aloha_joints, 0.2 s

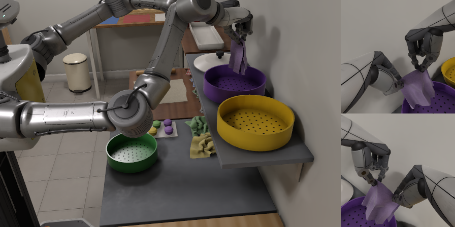R joints 87 32 -37 79 47 -74 44, 826 -34 551, 36 26 -90, 89 21 41, 0, tips 17 42 134, 18 58 136, 7 49 68, -11 47 60. L joints 106 48 -77 83 67 -50 60, 826 40 550, 36 -25 -90, -89 21 -41, 0, tips 17 -44 133, 19 -60 135, 7 -49 68, -11 -46 60. Torso joints 734. Base. Camera 524 -1027 919, 6 84 -54, 100 -9 -3
[1.842, 0.837, -1.352, 1.451, 1.177, -0.866, 1.054, 0.00, 0.017, -0.044, 0.133, 0.019, -0.060, 0.135, 0.007, -0.049, 0.068, -0.011, -0.046, 0.060, 1.516, 0.560, -0.644, 1.386, 0.822, -1.291, 0.764, 0.00, 0.017, 0.042, 0.134, 0.018, 0.058, 0.136, 0.007, 0.049, 0.068, -0.011, 0.047, 0.060, 0.734, 0.000, 0.000, 0.000]

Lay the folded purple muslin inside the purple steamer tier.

[1.834, 0.794, -1.350, 1.361, 1.194, -0.842, 0.999, 0.00, 0.018, -0.054, 0.130, 0.020, -0.048, 0.131, 0.007, -0.048, 0.068, -0.011, -0.046, 0.061, 1.536, 0.535, -0.654, 1.292, 0.824, -1.239, 0.721, 0.00, 0.019, 0.057, 0.129, 0.021, 0.044, 0.131, 0.007, 0.049, 0.068, -0.011, 0.047, 0.060, 0.734, 0.000, 0.000, 0.000]
